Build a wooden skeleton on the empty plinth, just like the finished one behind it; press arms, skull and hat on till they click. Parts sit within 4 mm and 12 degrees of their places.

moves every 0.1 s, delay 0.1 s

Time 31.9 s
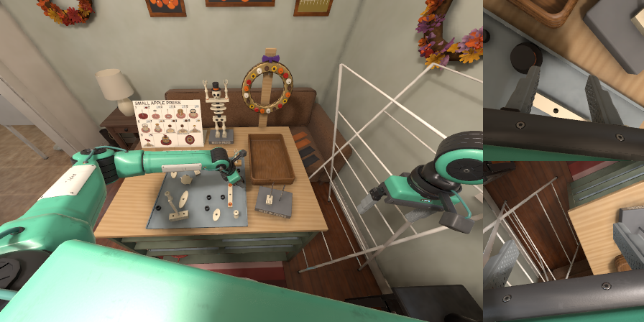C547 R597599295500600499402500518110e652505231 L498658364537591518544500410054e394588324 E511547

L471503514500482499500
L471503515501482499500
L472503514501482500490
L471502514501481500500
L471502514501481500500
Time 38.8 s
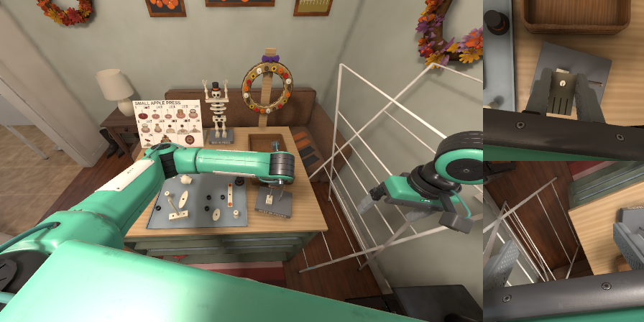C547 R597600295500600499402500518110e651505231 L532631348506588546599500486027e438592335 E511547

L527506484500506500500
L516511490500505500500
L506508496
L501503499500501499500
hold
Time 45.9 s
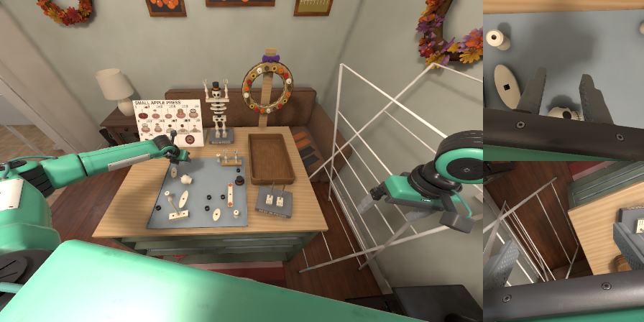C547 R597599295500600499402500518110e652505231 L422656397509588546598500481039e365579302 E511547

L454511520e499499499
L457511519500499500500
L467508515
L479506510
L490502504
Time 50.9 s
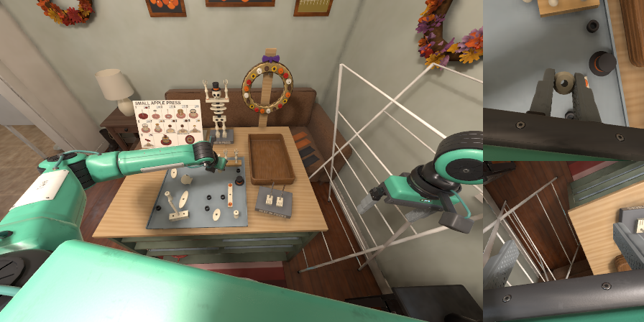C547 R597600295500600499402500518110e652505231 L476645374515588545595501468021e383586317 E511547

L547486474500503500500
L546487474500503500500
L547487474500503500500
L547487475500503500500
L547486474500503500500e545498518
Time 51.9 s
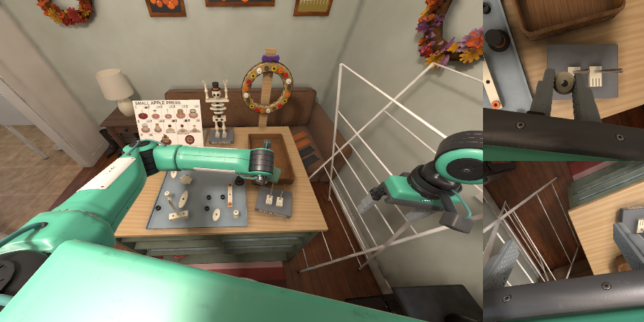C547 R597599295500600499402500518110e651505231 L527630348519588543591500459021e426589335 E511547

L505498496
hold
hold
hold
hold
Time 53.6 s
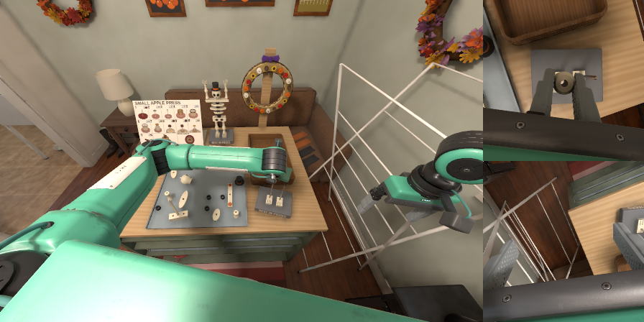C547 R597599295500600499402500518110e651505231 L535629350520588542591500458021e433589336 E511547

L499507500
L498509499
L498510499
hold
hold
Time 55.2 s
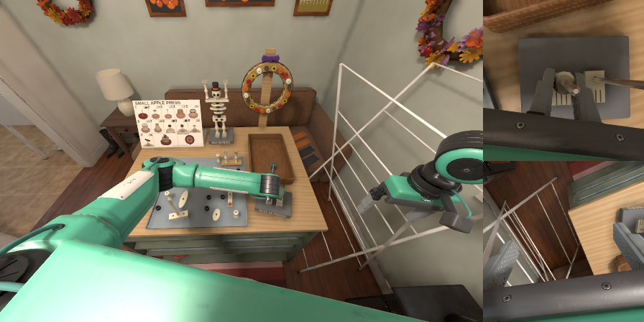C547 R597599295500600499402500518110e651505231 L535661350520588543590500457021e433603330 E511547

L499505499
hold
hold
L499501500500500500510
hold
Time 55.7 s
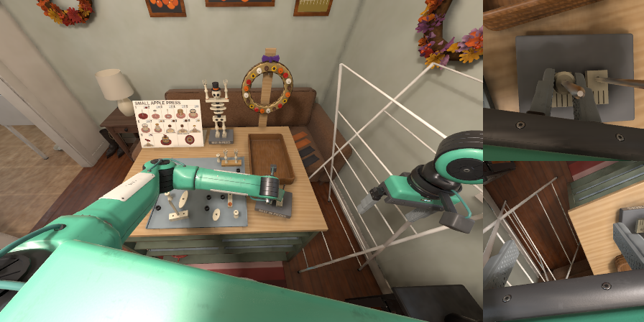C547 R597599295500600499402500518110e651505231 L535663350520588543590500457021e433604329 E511547

hold
hold
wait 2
L496490494
L493479489
L489473484500501500500
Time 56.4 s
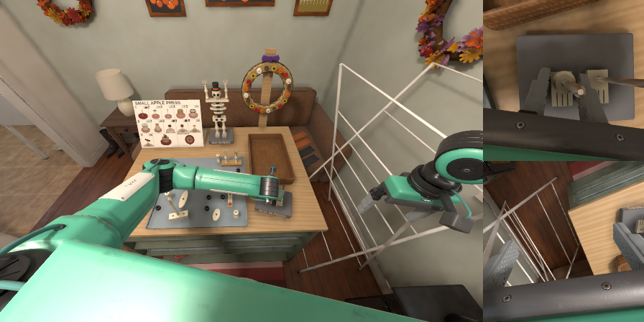C547 R597599295500600499402500518110e651505231 L535663350520588543590500457031e433604329 E511547

L484473481500503500500
L473483480500507500500
L463497480500511500500e458487498
L457508481499514500500
L456514483499516500508
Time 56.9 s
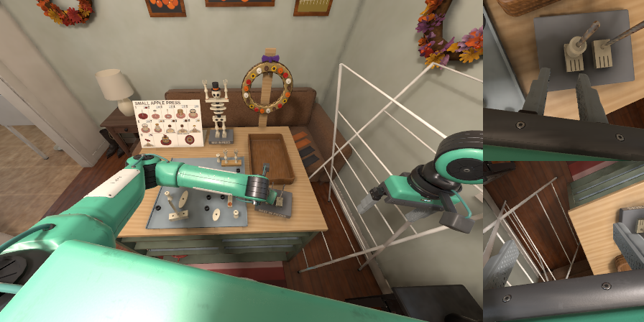C547 R597599295500600499402500518110e651505231 L523651340524588541586500448031e419599330 E511547

L456517483500516500500
L456517482500516500500
L457516483500516500500e452483481
L460514485500514500500
L469511488499510500500
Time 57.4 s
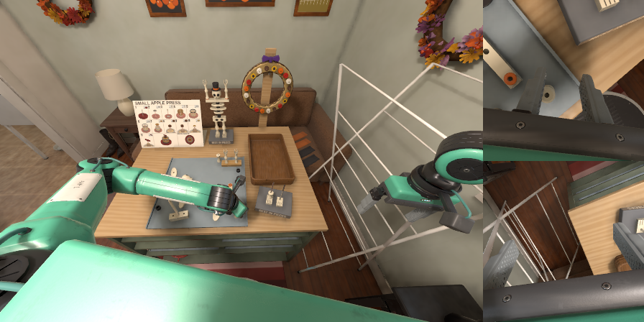C547 R597599295500600499402500518110e652505231 L500659330535588532566500425039e391593320 E511547

L479508491499507500500
L490505495500504500500
hold
hold
hold
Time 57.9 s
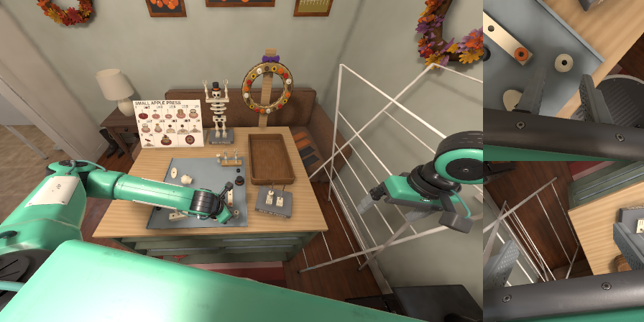C547 R597599295500600499402500518110e652505232 L491662326539588527557500418039e381590314 E511547

hold
hold
L505508503
L511516507
L512520508
L509520506e513506507
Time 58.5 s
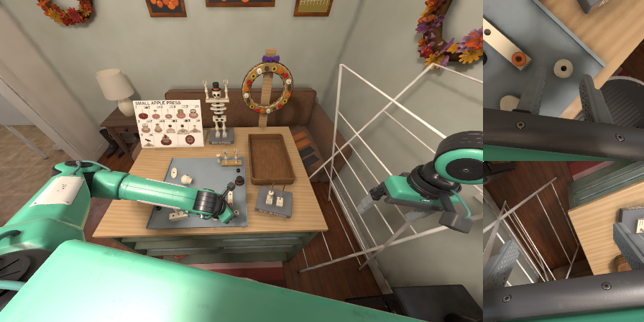C547 R597599295500600499402500518110e652505232 L493665328539588527557500418039e384592315 E511547

L505518503e509504505
L501513500e504503501
L499508499e501502499
hold
hold
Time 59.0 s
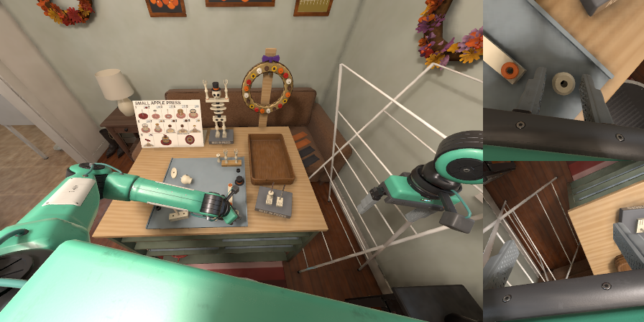C547 R597599295500600499402500518110e651505231 L496673330539588527557500418039e388596316 E511547

hold
hold
L499501499500500500472
hold
hold
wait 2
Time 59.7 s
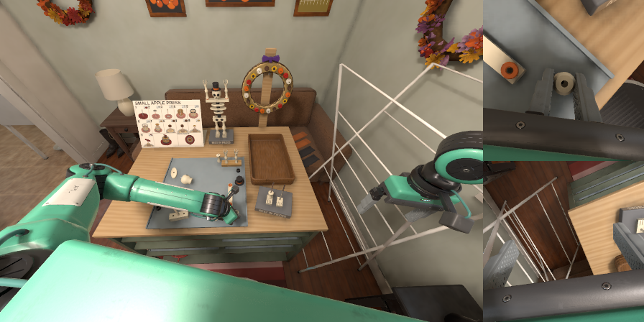C547 R597599295500600499402500518110e651505232 L496673330539588527557500418023e388596316 E511547

hold
L500498500
L502487500500499500500
L506475501500497500500
L520469504500491500500
L535468507500485500500e537502522
L543468509501482500500e549504525
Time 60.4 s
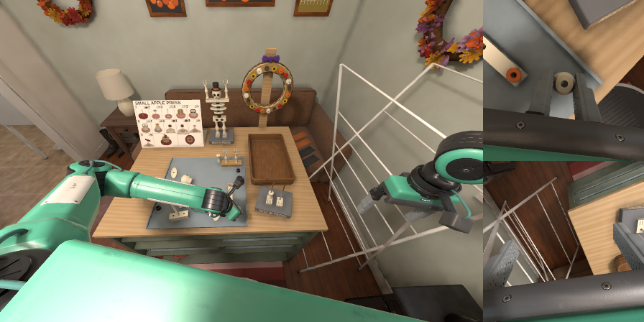C547 R597599295500600499402500518110e652505232 L500664331537588529562500422023e391595319 E511547

L543468510501481500500e553504523
L543468509500481500500e556503521
L541469509500481500500e558500518
L542468508501481500500
L542468509501481500500
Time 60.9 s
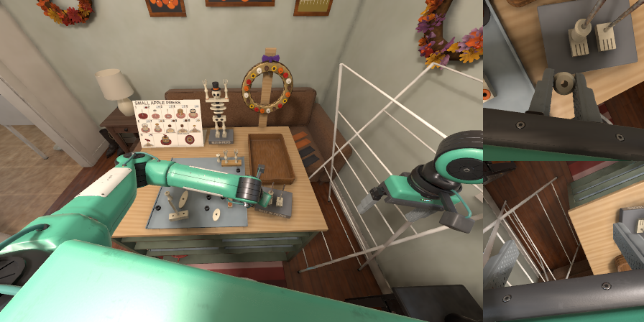C547 R597599295500600499402500518110e651505231 L523647337524589540586500448023e419597330 E511547

L541469508500482500500
L538470508500483500500
L529476506501486500500e544480507
L519484503501490500500e530474508
L508492501e515483505
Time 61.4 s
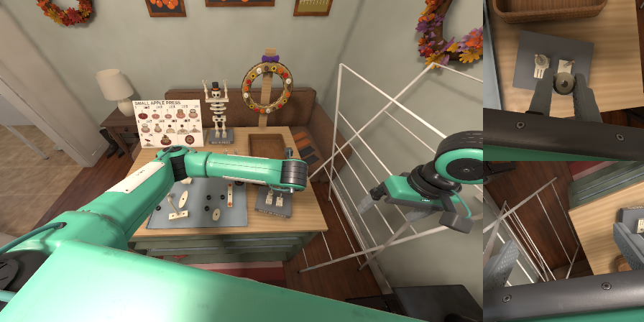C547 R597600295500600499402500518110e651505231 L543631342510588546598501478023e448593335 E511547

L501498500500499499500e504493502
hold
hold
L501503508
L502504516
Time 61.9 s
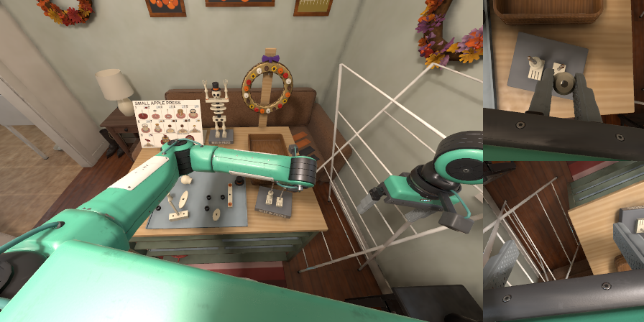C547 R597599295500600499402500518110e651505232 L546629342508588546598500483023e452589336 E511547

L501504514
L499505507
L498506502
L499507500
L499509499
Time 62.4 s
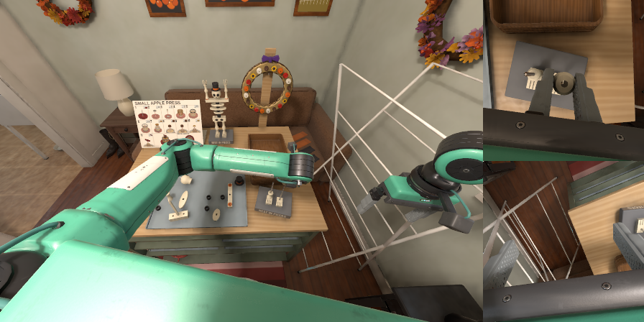C547 R597600295500600499402500518110e651505231 L547631348508588546598500482023e451589336 E511547

L499510498
L499507499
hold
hold
hold
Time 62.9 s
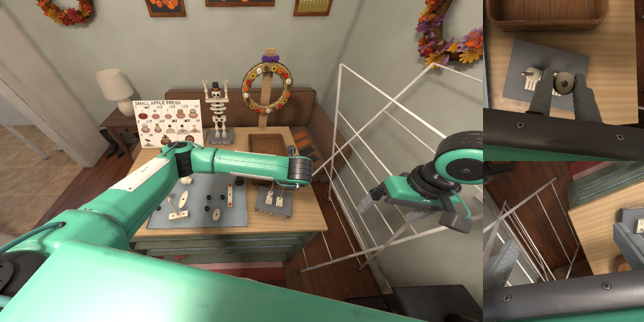C547 R597600295500600499402500518110e651505231 L547635348508588546598500482023e451590335 E511547

L498517499
L498534499
L499544500
L499545500
L499545500
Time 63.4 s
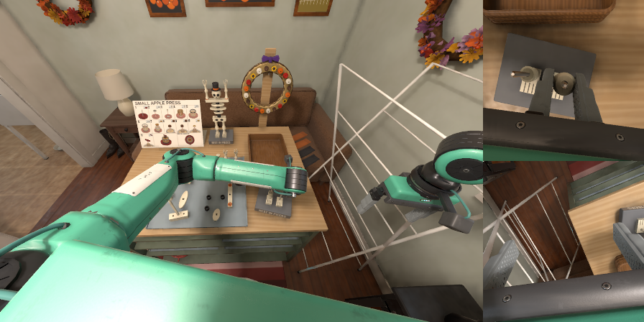C547 R597600295500600499402500518110e651505232 L547649348508588546598500483023e451596333 E511547

L499539499
L498525499
L499512499
L499505499
hold
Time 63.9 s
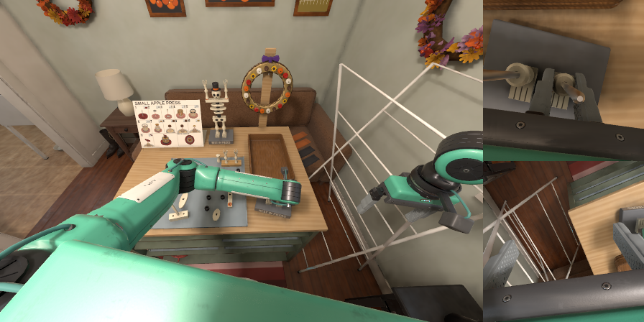C547 R597600295500600499402500518110e651505232 L547663348508588546598500483022e451604329 E511547

hold
L499501500500500500510
L499501500500500500509
hold
L499500499
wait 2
L498488493
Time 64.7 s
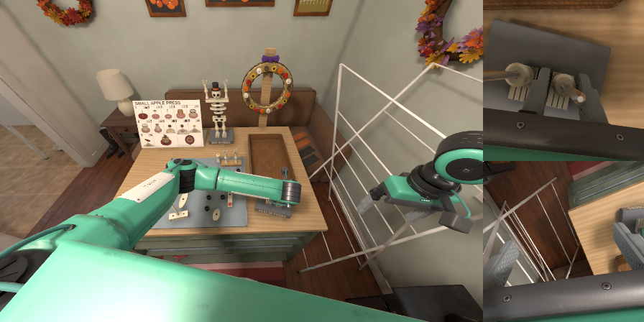C547 R597600295500600499402500518110e651505232 L547664348508588546598500483031e451604329 E511547

L497476487
L496466483
L495461483
L496454488500501500500e500476512
L495453495500502500500e498473513
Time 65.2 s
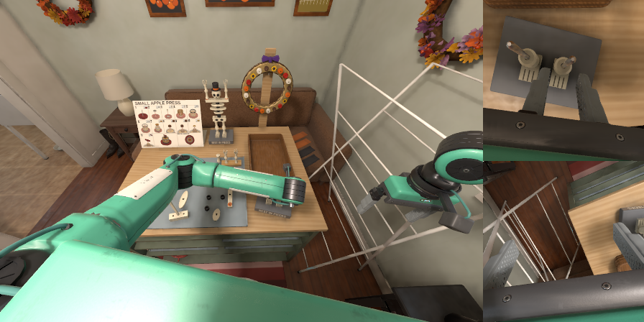C547 R597600295500600499402500518110e651505232 L545649342508588546598500482031e450600332 E511547

L484461511500503500500
L470474525500504501500
L461489534500504500500
L459499537500503500500
L459504536500503500500
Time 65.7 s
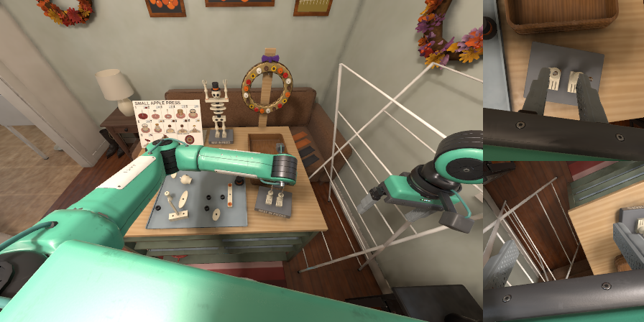C547 R597599295500600499402500518110e651505232 L536632348510588546597501477031e437589337 E511547

L460506536500503500500
L460507536500502500500
L460507536500502500508
L458507537500503500500
L459507536500503500500
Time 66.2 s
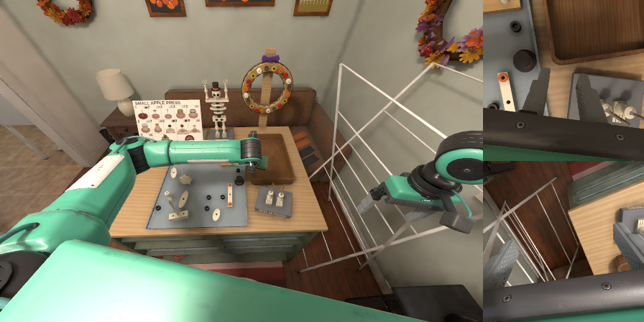C547 R597599295500600499402500518110e651505231 L515634367513588545596500472031e414586334 E511547

L459507536500503500500e470490492
L459507536500503500500e473489492
L459507536500502500500e476490492
L460507535500502499500
L460508536500503499500
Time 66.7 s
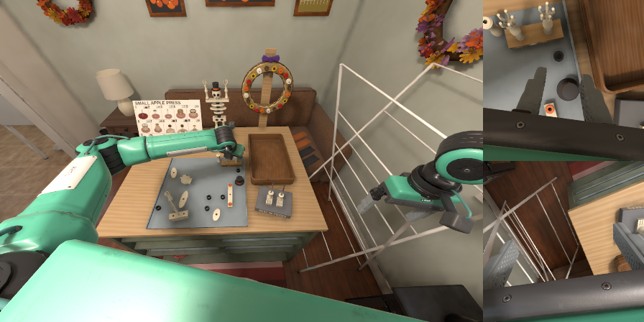C547 R597599295500600499402500518110e651505231 L491638389515589544594500466039e398582328 E511547

L460510536501503500500
L461514534501503500500
L463519532500503500500
L469526527500503500500
L478530519501503500500
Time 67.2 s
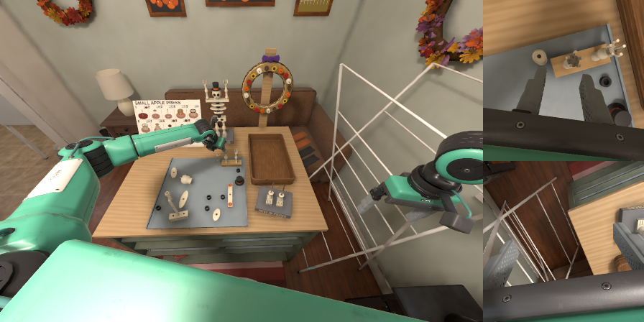C547 R597599295500600499402500518110e652505231 L471644406518588543592500461039e391582324 E511547

L487529511
L494523504501501500500
L498513500
hold
hold
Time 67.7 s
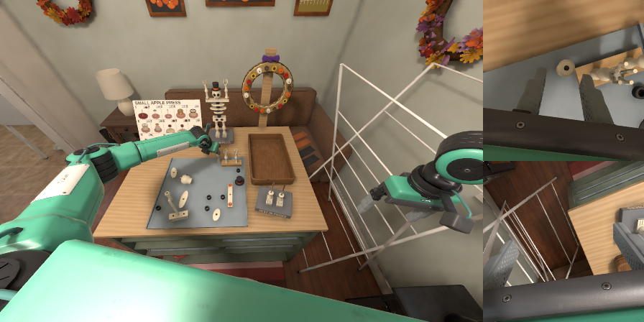C547 R597599295500600499402500518110e652505231 L463658414520588543591500458039e393587323 E511547

hold
hold
hold
L501500499
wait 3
L503509504
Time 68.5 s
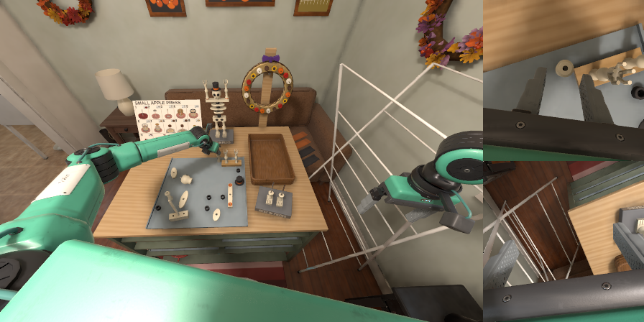C547 R597599295500600499402500518110e652505231 L463658414520588543591500458039e393587324 E511547

L506517508
L507521508
L505519506e515504506
L502516503500500500500
L500512500
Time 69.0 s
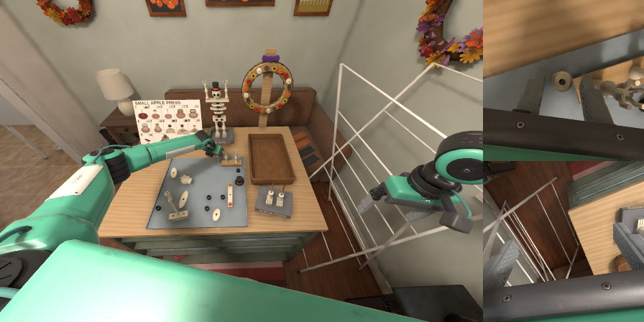C547 R597599295500600499402500518110e651505231 L466667418520588543591500458039e399590326 E511547

L500508498
L500503499
hold
hold
L500500499500500500472
hold
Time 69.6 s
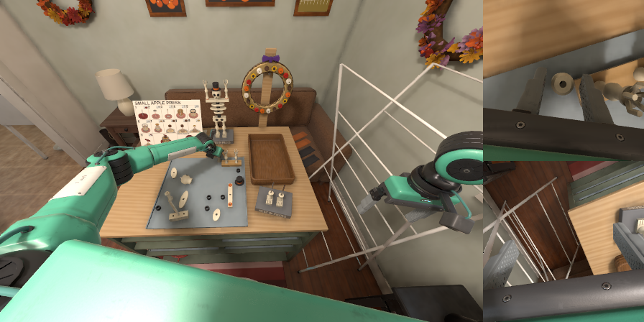C547 R597599295500600499402500518110e652505231 L466669418520588543591500458039e401591326 E511547

hold
L499501499
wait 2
L499498499
L499488499
L500474499
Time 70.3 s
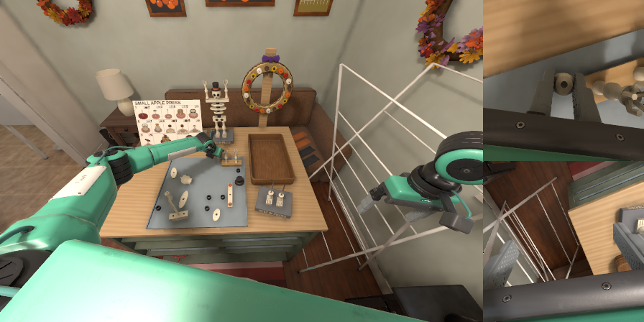C547 R597599295500600499402500518110e651505231 L466669418520588542591500458021e401591326 E511547

L500460499
L500452499
L500449499
L500448499
L505449495
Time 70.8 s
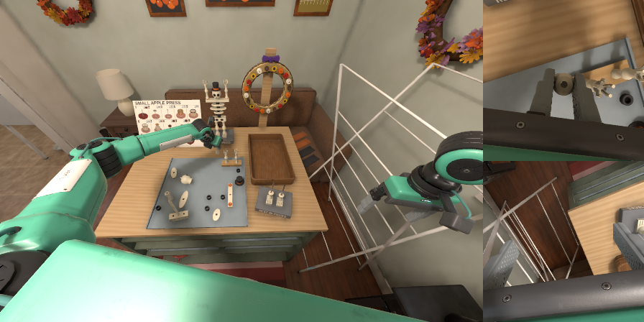C547 R597599295500600499402500518110e652505231 L466648418520588543591500458021e395582326 E511547

L510452488
L518460478
L525469470e500484504
L531481465e504488505
L534490462
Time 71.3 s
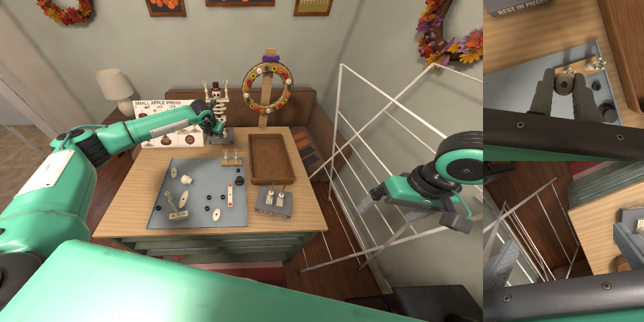C547 R597599295500600499402500518110e652505231 L474624409520588543591500458021e392573327 E511547

L534498461
L534502460
L535504460
L535504460
L535504459
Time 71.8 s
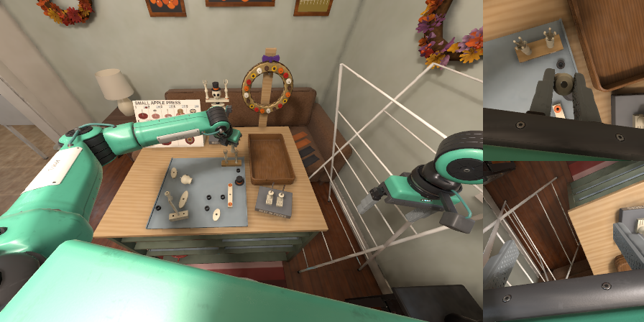C547 R597599295500600499402500518110e652505231 L493622389520588543591500458021e397573330 E511547

L534503460
L534503461e526502510
L534503460e528502510
L534503460e532505509
L535503460e535505509
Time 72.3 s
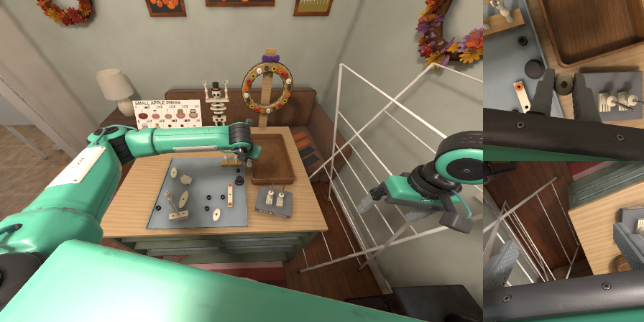C547 R597599295500600499402500518110e651505231 L510623370520588543591500458021e410576335 E511547

L533503461
L531503462
L524502470
L516502480
L507502490
